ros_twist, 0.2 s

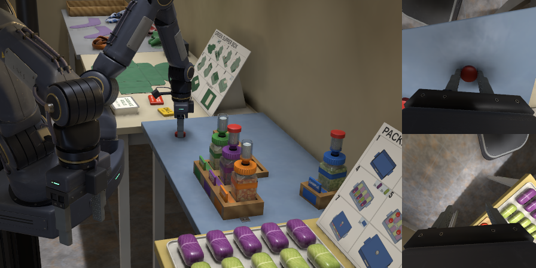R 353 -502 237, 0 0 -100, 24 97 0, 76. L 247 464 15, 0 0 -100, -31 95 0, 38. Base. Camera 727 -1217 742, -22 90 -39, 97 25 3

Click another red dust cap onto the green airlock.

right_twist: {linear: {x: 0.000, y: 0.002, z: 0.001}, angular: {x: 0.00, y: 0.00, z: 0.00}}
right_gripper: {position: 0.076}
left_twist: {linear: {x: 0.021, y: -0.025, z: 0.117}, angular: {x: 0.00, y: 0.00, z: 0.00}}
left_gripper: {position: 0.027}
cmd_vel: {linear: {x: 0.000, y: 0.000}, angular: {z: 0.00}}
